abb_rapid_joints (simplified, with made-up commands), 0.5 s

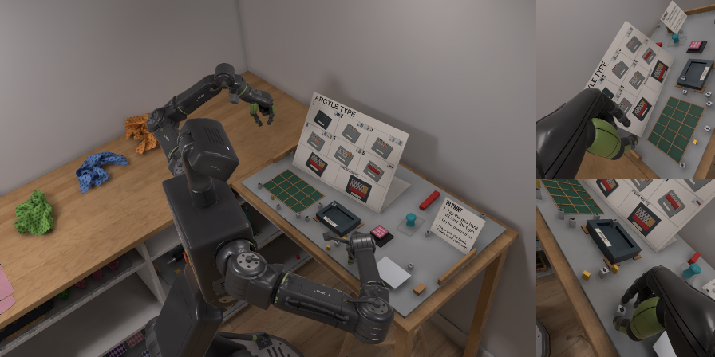R joints 75 45 -97 110 -111 39 -154, 425 -58 40, -15 13 -98, 66 75 0, 12, tips 15 28 124, 16 66 125, 6 43 75, -10 40 66, -22 39 60. L joints 130 98 -93 121 -81 87 -170, 342 398 317, 0 -1 -100, -96 27 -1, 6, tips 15 -32 125, 15 -62 126, 6 -43 74, -10 -40 65, -21 -39 59. Torso joints 457. Base. Camera -121 -1043 1438, 22 70 -67, 92 -39 -11
T_ROB_R: MoveAbsJ [74.6,44.8,-97.0,110.1,-111.3,39.0,-154.5], v10, fine, tool0;
T_ROB_R: g_MoveTo 11.5;
T_ROB_R: Set_thumb [14.7,28.1,124.5];
T_ROB_R: Set_index [15.5,65.8,125.2];
T_ROB_R: Set_middle [6.1,43.4,74.5];
T_ROB_R: Set_ring [-9.8,40.4,65.9];
T_ROB_R: Set_little [-21.7,39.2,59.8];
T_ROB_L: MoveAbsJ [129.5,98.4,-93.2,121.2,-81.5,86.5,-169.8], v10, fine, tool0;
T_ROB_L: g_MoveTo 5.7;
T_ROB_L: Set_thumb [15.0,-31.8,124.7];
T_ROB_L: Set_index [15.4,-62.0,125.8];
T_ROB_L: Set_middle [6.4,-43.0,73.6];
T_ROB_L: Set_ring [-10.3,-40.5,65.5];
T_ROB_L: Set_little [-21.2,-39.0,59.4];
Set_torso [456.7];
Set_base [0.0,0.0,0.0];

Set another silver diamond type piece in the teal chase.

T_ROB_R: MoveAbsJ [74.2,44.7,-97.1,109.9,-111.7,38.8,-154.5], v10, fine, tool0;
T_ROB_R: g_MoveTo 4.2;
T_ROB_R: Set_thumb [14.7,34.1,124.5];
T_ROB_R: Set_index [15.5,61.8,125.2];
T_ROB_R: Set_middle [5.9,43.2,73.6];
T_ROB_R: Set_ring [-9.8,40.2,65.0];
T_ROB_R: Set_little [-21.2,39.2,59.1];
T_ROB_L: g_MoveTo 5.6;
T_ROB_L: Set_thumb [15.2,-31.9,124.7];
T_ROB_L: Set_index [15.7,-62.6,125.9];
T_ROB_L: Set_middle [6.4,-43.1,73.7];
T_ROB_L: Set_ring [-10.3,-40.5,65.6];
T_ROB_L: Set_little [-20.8,-39.4,58.6];
